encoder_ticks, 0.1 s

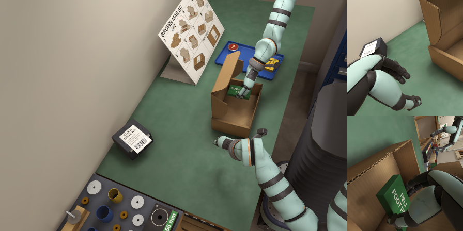R joints 93 46 -119 110 11 -17 56, 443 -55 87, 45 2 -89, -4 100 0, 47, tips 13 10 105, 18 69 105, 4 70 105. L joints 7 42 -8 126 71 -87 60, 402 228 122, -4 -35 -94, -100 10 0, 36, tips 12 -15 105, 18 -63 105, 3 -63 105. Torso joints 337. Base. Camera 273 698 996, 34 -49 -81, -90 -41 -13
3107,2575,697,3299,2168,1851,2681,47,13,10,105,18,69,105,4,70,105,2123,2531,1960,3480,2857,1062,2727,36,12,-15,105,18,-63,105,3,-63,105,337,0,0,2048

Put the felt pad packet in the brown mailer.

3029,2553,723,3248,2133,1849,2665,32,14,20,104,18,62,105,4,65,105,2123,2531,1960,3479,2857,1062,2728,35,12,-15,105,18,-64,105,3,-63,105,337,0,0,2048
